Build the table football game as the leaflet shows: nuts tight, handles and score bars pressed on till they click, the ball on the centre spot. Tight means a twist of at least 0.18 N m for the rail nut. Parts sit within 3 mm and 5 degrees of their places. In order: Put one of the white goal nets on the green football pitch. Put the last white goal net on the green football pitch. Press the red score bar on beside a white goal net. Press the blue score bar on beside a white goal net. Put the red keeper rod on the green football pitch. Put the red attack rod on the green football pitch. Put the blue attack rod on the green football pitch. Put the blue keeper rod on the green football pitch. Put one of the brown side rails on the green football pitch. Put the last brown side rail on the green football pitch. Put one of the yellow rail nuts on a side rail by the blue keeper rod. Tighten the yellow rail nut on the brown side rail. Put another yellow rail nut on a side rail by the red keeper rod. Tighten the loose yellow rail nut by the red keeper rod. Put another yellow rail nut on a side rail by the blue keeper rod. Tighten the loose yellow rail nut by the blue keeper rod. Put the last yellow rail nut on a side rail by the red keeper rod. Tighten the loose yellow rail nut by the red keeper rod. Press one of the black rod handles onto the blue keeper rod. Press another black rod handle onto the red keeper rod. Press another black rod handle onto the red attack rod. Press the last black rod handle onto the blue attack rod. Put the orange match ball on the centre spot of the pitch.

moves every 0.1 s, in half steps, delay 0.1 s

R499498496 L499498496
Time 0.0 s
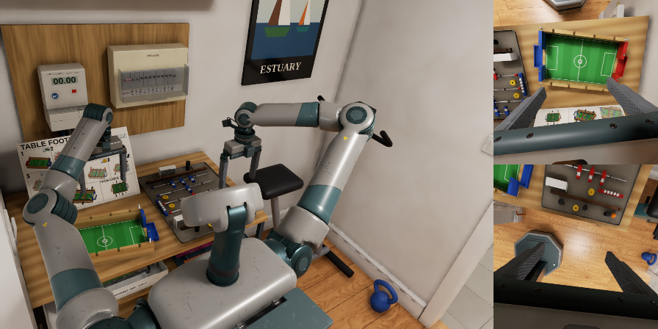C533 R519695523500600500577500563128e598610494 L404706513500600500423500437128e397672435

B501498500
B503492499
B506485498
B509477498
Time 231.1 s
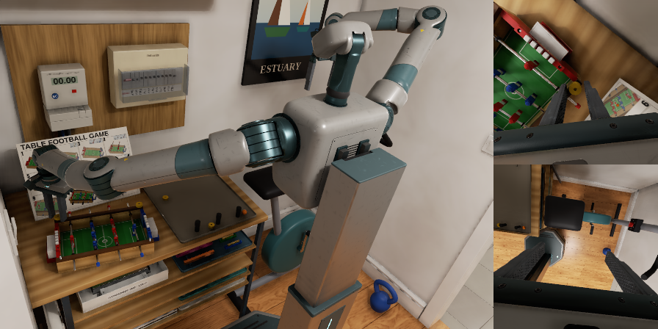C533 R599636632500600500582500557128e675552597 L360749513500600501401500514035e426659463

L504498499500356498500
L504496499500356500500
L502496498500356500500
L504496497500356498500
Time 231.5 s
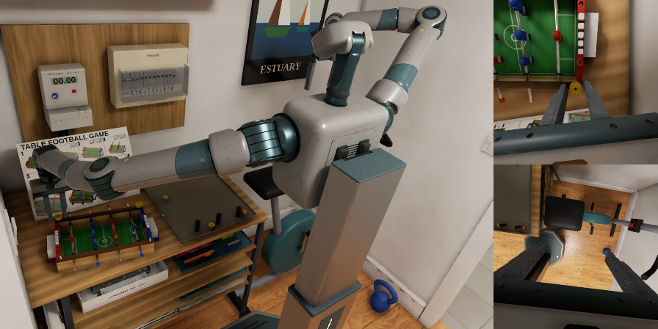C533 R599636632500600500582500557128e675551597 L360749513500600501422500437035e427660463

L502496500500356498500
L502498500500356498500
L504498499500356500500e499504508
L504498497500356500500
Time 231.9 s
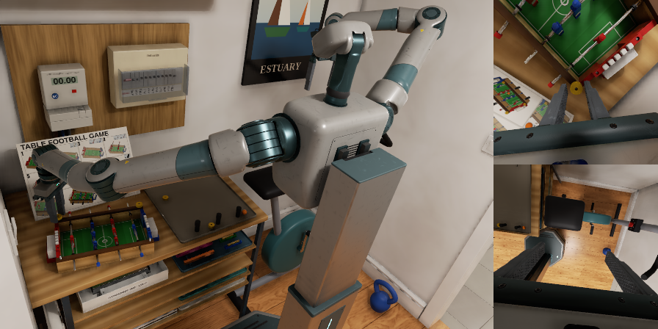C533 R599636632500600500582500557128e675551597 L360749513501600501493501400035e427661464

L504498497500356500500
L504498497500356500500
L502498500500358500500
L502496500500358500500
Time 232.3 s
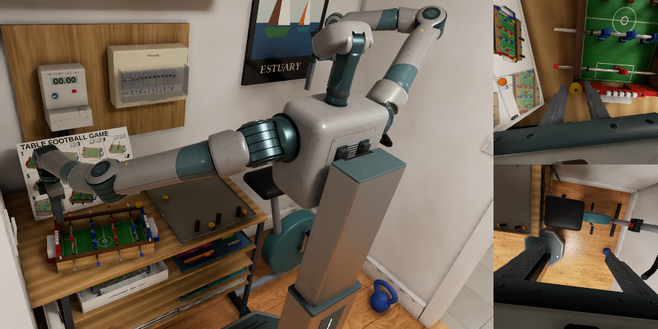C533 R599636632500600500582500557128e675551597 L360749513500600500568500426035e428662463

L502496500500356500500
L504498499500356500500e503506510
L504498499500356500500
L502498500500380500500
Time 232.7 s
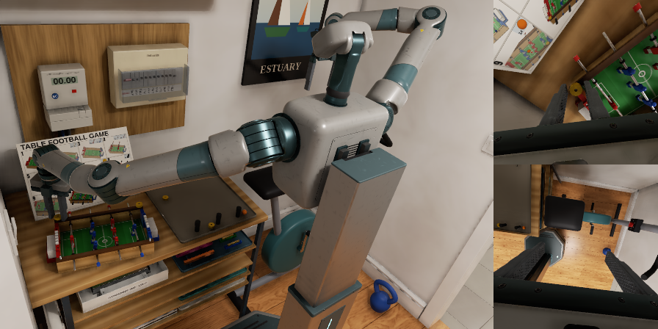C533 R599636632500600500582500557128e675551597 L360749513500600500600500499035e428664464

L502498498500424500500
hold
L502498498
hold
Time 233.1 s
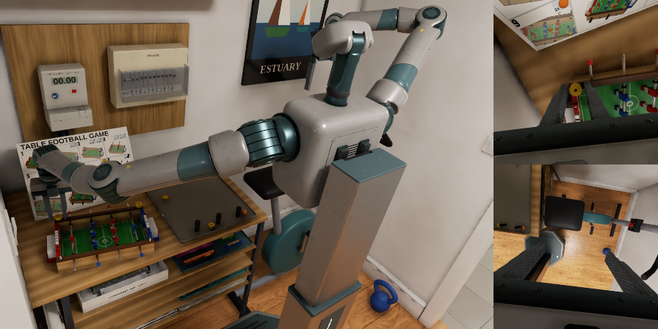C533 R599636632500600500582500557128e675551597 L360749513500600500591500540035e429665465

hold
L502498500500500500465
hold
hold
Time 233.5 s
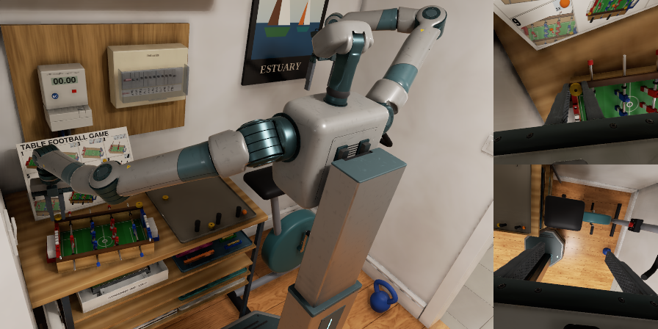C533 R599636632500600500582500557128e675551597 L360749513500600500591500541024e429665465

hold
L504496499502524500500
L504496499502568500500
L504496499500608500500
